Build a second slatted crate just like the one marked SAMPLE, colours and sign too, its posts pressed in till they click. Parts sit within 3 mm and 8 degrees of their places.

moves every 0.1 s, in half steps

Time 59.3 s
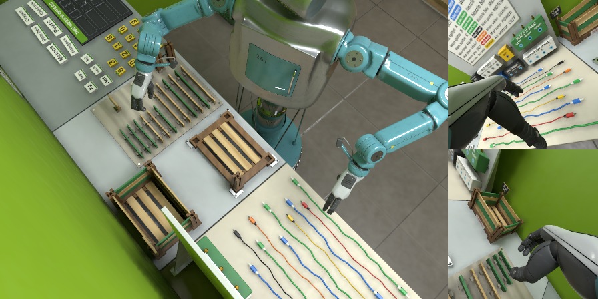C568 R436804416500600500450500413037t515521625i523573625m507572625e442798497 L596815333500600500550500586096t515512623i521394624m504394625e672756388

hold
hold
B498502499
B491507495
B482516489
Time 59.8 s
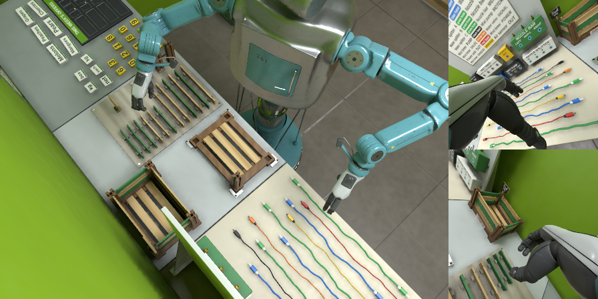C568 R436805417501600500450500414037t515521625i523573625m507572625e444798498 L596816334500600500551500586096t515512623i521394624m504394625e673756388

B472525483
B464532478
B458537475
B455540473
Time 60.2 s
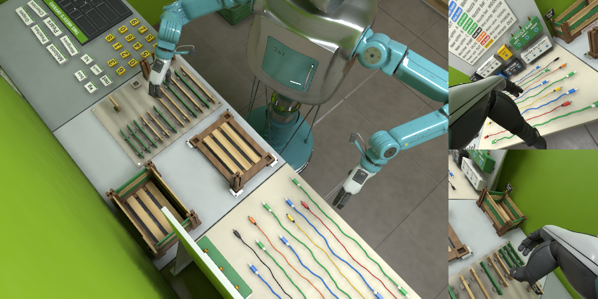C568 R453804431500600500444500417037t515521625i523573625m507572625e465798511 L607815338500600500556500583096t515512623i521394624m504394625e687756387

B454541473
B456539474
B460535476
B466530479
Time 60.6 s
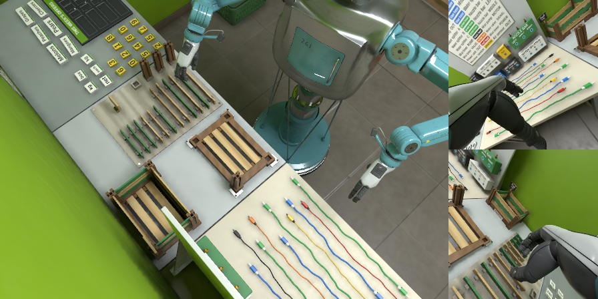C568 R475804448500600500438500422037t515521625i523573625m507572625e493798527 L621815343500600500563500578096t515512623i521394624m504394625e705756386

B474523484
B484514490
hold
hold
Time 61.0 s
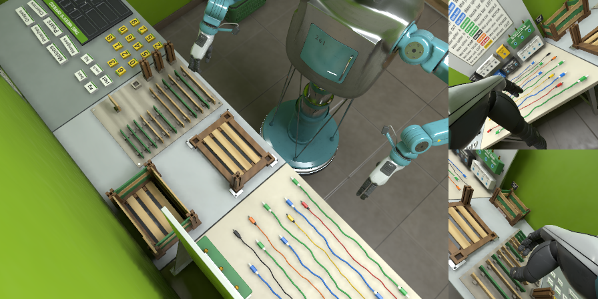C568 R485804455500600500435500424037t515521625i523573625m507572625e505798532 L627815344500600500565500576096t515512623i521394624m504394625e712756384

hold
hold
hold
hold
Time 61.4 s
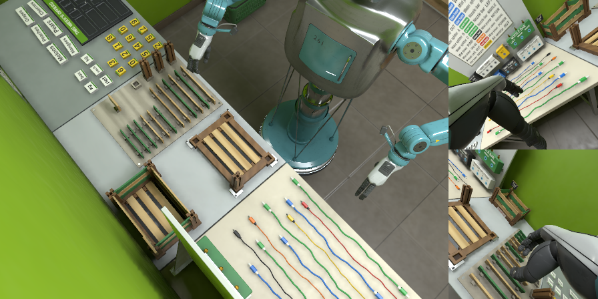C568 R484804454500600500435500424037t515521625i523573625m507572625e504798532 L626815344500600500565500576096t515512623i521394624m504394625e711756384

hold
R484498508t500498500i500502500m500502500
R468498517500502500500
R445508528500506500500
